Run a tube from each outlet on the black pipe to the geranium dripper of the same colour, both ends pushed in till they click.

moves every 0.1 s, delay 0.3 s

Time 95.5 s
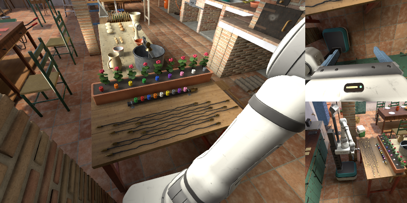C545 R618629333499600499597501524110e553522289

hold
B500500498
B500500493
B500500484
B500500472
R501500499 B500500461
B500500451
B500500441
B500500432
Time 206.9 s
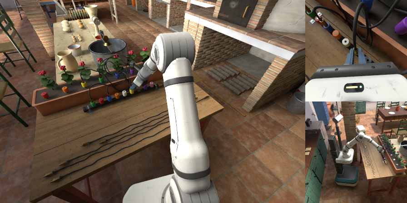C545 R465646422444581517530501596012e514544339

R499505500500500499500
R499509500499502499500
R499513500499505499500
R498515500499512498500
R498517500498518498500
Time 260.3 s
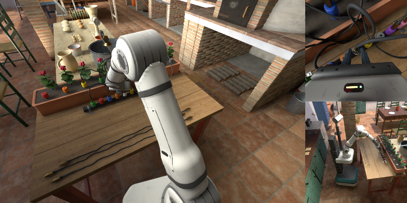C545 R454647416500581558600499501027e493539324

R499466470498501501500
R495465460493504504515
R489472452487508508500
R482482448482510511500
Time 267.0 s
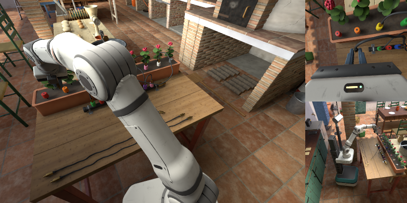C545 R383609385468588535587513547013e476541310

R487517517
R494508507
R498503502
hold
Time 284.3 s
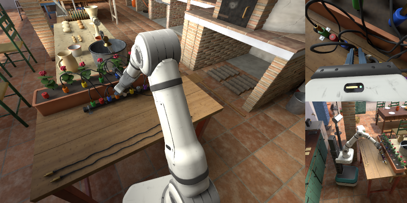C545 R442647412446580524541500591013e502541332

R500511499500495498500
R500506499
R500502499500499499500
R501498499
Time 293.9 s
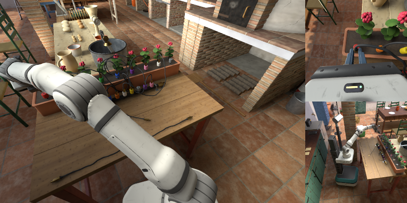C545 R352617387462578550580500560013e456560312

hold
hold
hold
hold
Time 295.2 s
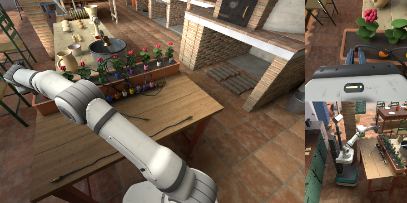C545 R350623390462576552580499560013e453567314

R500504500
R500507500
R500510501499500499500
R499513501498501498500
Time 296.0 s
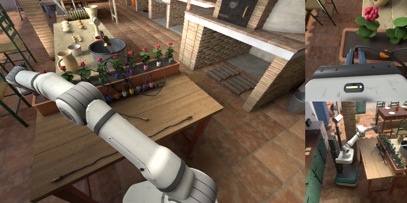C545 R349625391462576553581500559013e451570315

R499518502497522498500
R500519501498515499500
R500519502498504499500
R500520501497494499500
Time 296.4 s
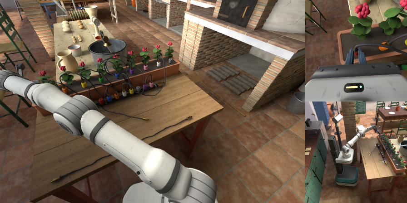C545 R348625391480576562595499532013e444581314

R500521501497488498500
R500521500497486498500
R500521500497483497500
R500521500497479497500
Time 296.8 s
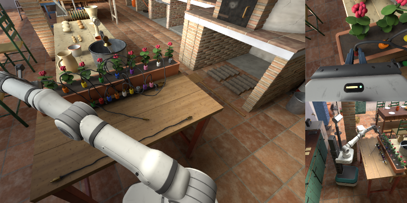C545 R348626392480575562595500530013e441588314

R500520500497482497500
R500519500497489497500
R500514500498495497500
R501507500499498498500
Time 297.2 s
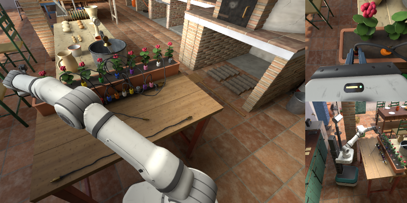C545 R348627392464575555584500554013e448573315

R500502499499500499500
R501498499499500500500
R501497499500500500500
hold
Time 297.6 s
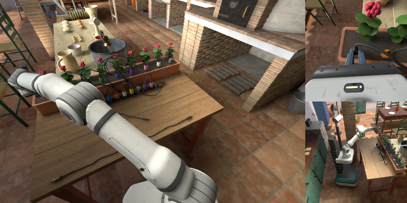C545 R349628391461576553580499560012e451570315

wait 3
R501498499500500500510
R501499499500500500506
R501497499
R500496500500500500478
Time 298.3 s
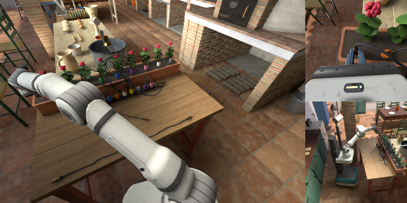C545 R349628391461576552580499560012e452569315

hold
hold
hold
hold
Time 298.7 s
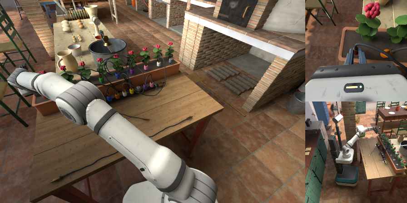C545 R349627391461576552580499560013e452569315

R500502500500500500500
R499506501499500499500
R499510501499502499500
R499514501499506499500
R499516501498513499500
R499517501497518498500
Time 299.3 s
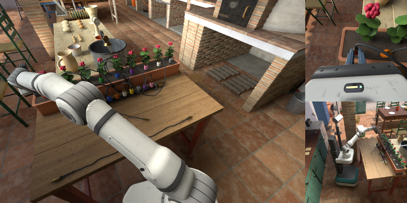C545 R349627391462576552580499560012e451570315

R499518501497518498500
R500518501498512499500
R500518502497499499500
R500518502497488498500
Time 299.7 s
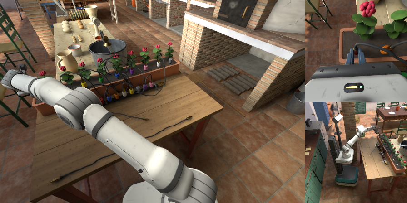C545 R348627391471576557589499546012e447575315

R499518502497482498500
R499517502498481498500
R499512501499487498500
R500507501
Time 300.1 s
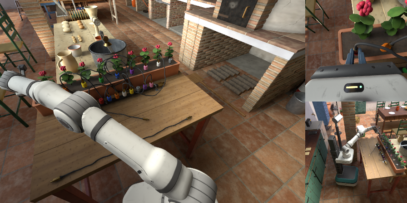C545 R348627391471576558589500545012e446576315

R500502500500499499500
R500499500
R500498500
hold
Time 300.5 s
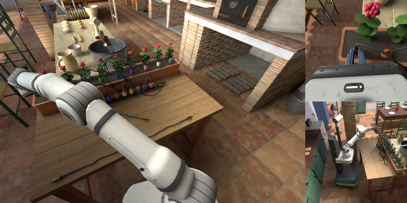C545 R349627391461576552580500560012e451569315

hold
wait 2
R500498500501500500515
hold
hold
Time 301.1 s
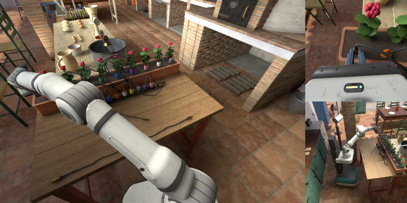C545 R349627391462576552580499560012e452569315

hold
hold
hold
R502496497
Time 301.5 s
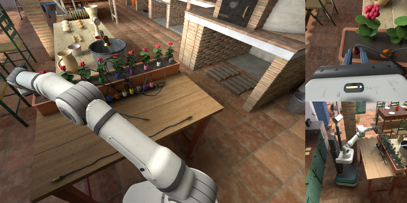C545 R349626391462576553580499560027e452569315

R506489492
R512479483
R519471473499499499500
R529468467496498495515
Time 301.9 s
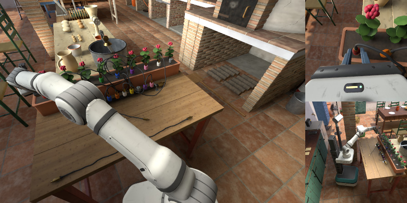C545 R350625390462576553580499560027e452568314

R539471464493497490500
R549479468490495485500
R559489477488493482500
R566497487487493480500
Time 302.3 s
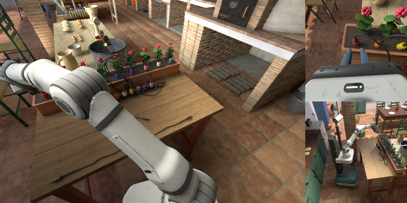C545 R359614379464579549579497562031e460554308

R569502493487493480500
R569505496487492480500
R570506499487492479500
R570507501487493479500
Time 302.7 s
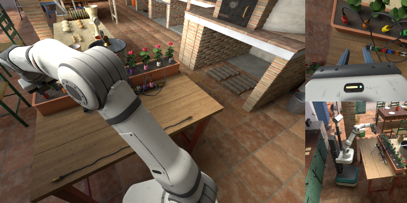C545 R384609370482593533571489570042e472541304

R570508502487493479500
R570508502487493479500
R570508502487493479500
R570508502487493480500
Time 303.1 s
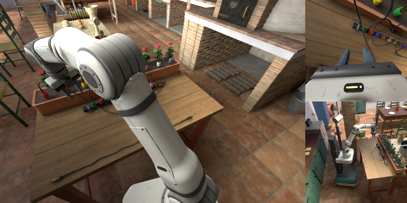C545 R414612370507599515559484579042e481535306

R570508502487493480500
R570509502487493479500
R569511503487492479500
R567515503487492480500
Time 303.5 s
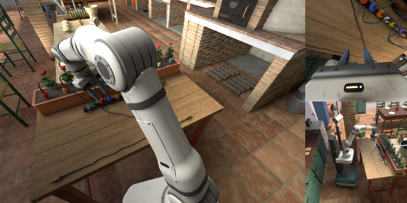C545 R443615370534594500545484588042e487534309

R565520502487493480500
R557530502488493480500
R544542502488493481500
R527550502490494484500
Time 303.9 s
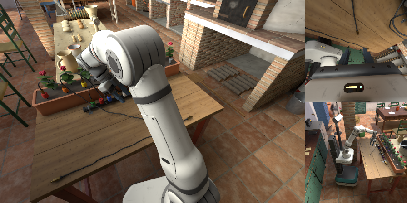C545 R471620371559580489531490594042e491534314

R512552501493496488500
R503544500496498494500
R500532500499499498500
R500518500
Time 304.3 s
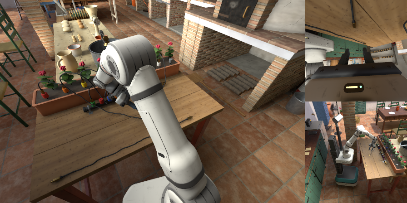C545 R487638372578560484521498598042e487542323

hold
R500501500500500500500
hold
hold
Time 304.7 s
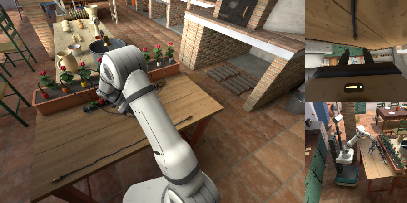C545 R487649372580557484520500598042e481550330

hold
R503509499500500500485
R506518499
R507524499
R505524499
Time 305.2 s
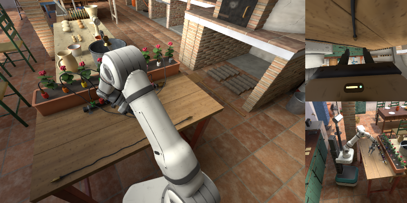C545 R487650372580557484520500598042e481551330

R503519499500500501500
R501511500500500501473
R500504500
hold
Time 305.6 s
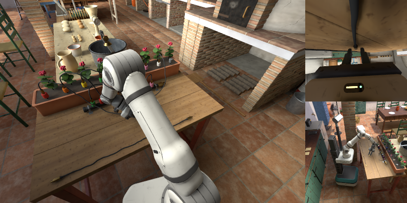C545 R490659371581557484520500598027e480555333

hold
R500500501
R500491501
R501479501502501502500
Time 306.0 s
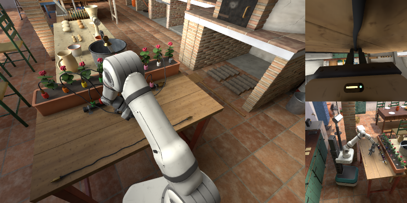C545 R490661371580557483520500598013e479556334

R501465500506505506500
R499458500511509510500
R493458501514512514500
R485462502516513516500
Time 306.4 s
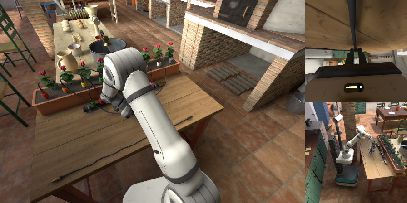C545 R490655371579559484521499598013e481553332

R476470505517513516500
R469476507517514516500
R463482508516514516500
R461485509517513517500
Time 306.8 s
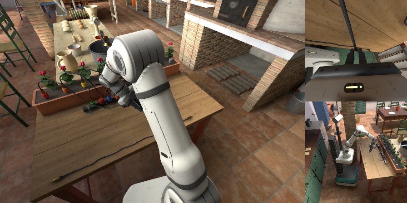C545 R486639372562577486539484591013e492538322

R460489509517513517500
R460491509517513517500
R459494510517513517500
R458494510517513517500
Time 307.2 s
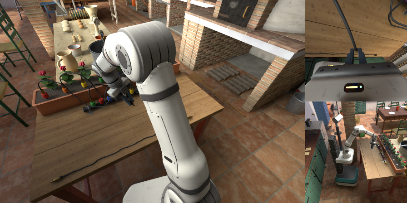C545 R470631376540592498561476575013e496532314

R459496510517513517500
R459498511517513516500
R459500512517513516500
R460502514517513517500
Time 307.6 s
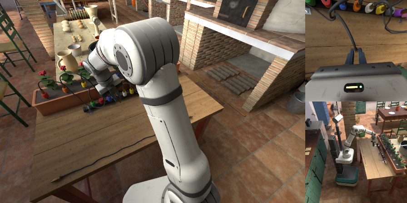C545 R453629380518597515580477555013e496530309

R462505517517513517500
R464509520517513516500
R467517525515511514500
R472522527512508512500
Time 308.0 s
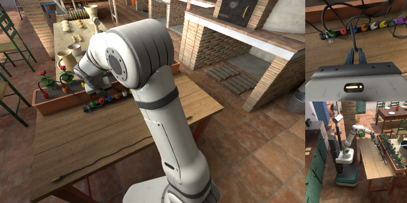C545 R436629385500593538593486533013e494530306

R482521524507505507500
R491517518
R498509510
hold
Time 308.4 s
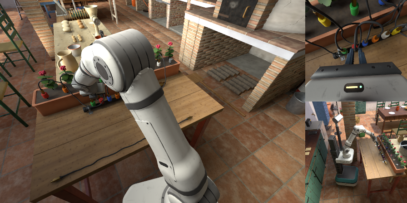C545 R423636395490583555598500518013e486535310

hold
hold
hold
hold
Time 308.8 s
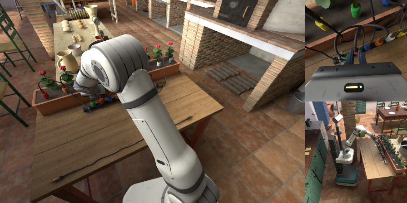C545 R421640399490582556599500517013e483539314

hold
R500505498502500501500
R500508496503500501500
R499508497
R499505501
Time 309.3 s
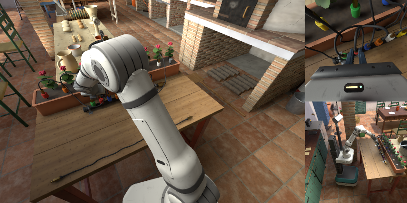C545 R421640399490582557599500517013e483539314

R500503503
R500502503
R500502502
R500504502
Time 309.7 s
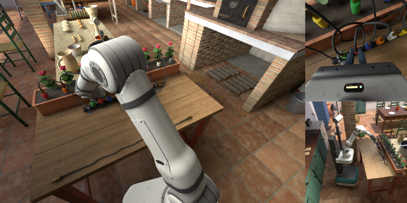C545 R421643398490581558599501517013e482539314

R500505501
R500507501499500500500
R500510501
R500513501499501500500
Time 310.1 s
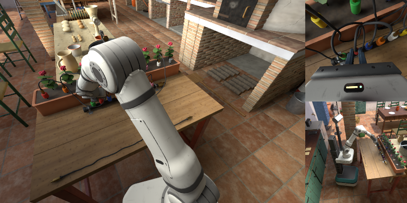C545 R421644399489580558599501517013e481540315

R500514501498507500500
R500516502497514499500
R500517502497522499500
R500517502498526500500
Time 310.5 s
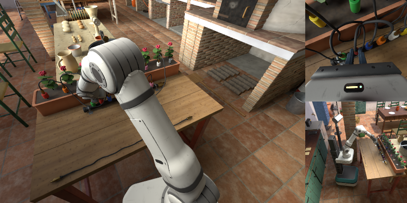C545 R421645400490580559599501515013e480541316

R500515501498522500500
R500515500498512500500
R501516501497496500500
R501518501497482500500
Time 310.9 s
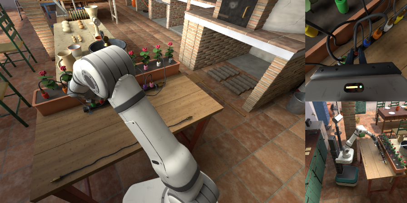C545 R420646400509580559599501484014e474545317

R501519501497475500500
R501518501497475500500
R501517501497482499500
R501516501498490499500
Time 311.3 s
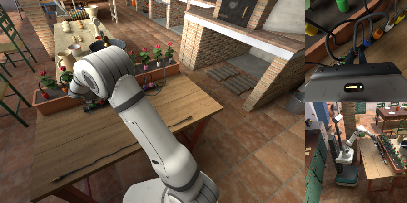C545 R420647400502580560600501495014e474546318

R501511501
R501505501499499500500
R501501501
R501498500500500500500
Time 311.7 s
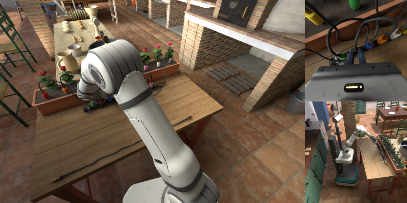C545 R420648400489580559599501517013e479542317

R501497500
hold
hold
hold
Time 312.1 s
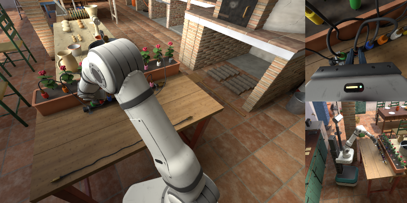C545 R421647399489581558598501517013e480541316

hold
R501497500501500500514
hold
hold
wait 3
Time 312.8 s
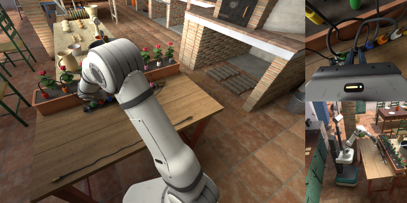C545 R421647399489581558598501517014e480541316

R500495497
R501487490
R504475480500499499500
R507464469500498497500
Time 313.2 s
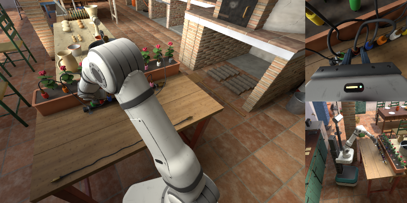C545 R421647399489580559598501517027e480541316

R518464466499496491515
R534473470499492484500
R547483478499489478500
R553490485498488476500
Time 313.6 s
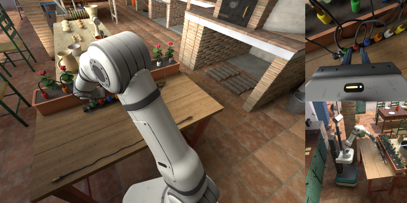C545 R423637391490580559598499519027e485534308

R554495490497487476500
R555497493496487476500
R556498494496486476500
R557499495495486476500
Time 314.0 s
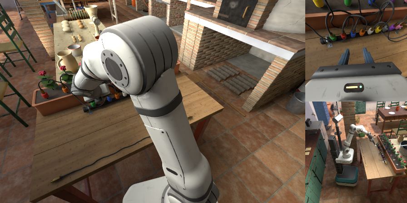C545 R440628381504582557591473533042e496526299

R557500496494486477500
R557499496493486477500
R557499496493486478500
R557499496492486478500
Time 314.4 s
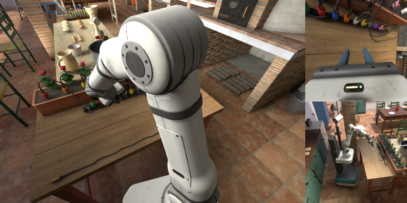C545 R463628379520581555568448552042e504523296

R556500496490486479500
R556499496489486479500
R556499496489486480500
R556499496488486480500
